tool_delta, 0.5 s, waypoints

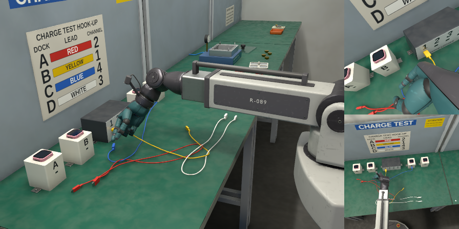R -198 504 999, -39 57 -72, -49 53 69, 6, tips 15 30 121, 15 66 123, 7 36 86, -9 32 79, -18 32 70. Base. Camera 590, -1 40 92, 100 3 0

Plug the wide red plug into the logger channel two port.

R506468567484463446501t500499501i500500500m500500500r500499500l500500501 B500500500
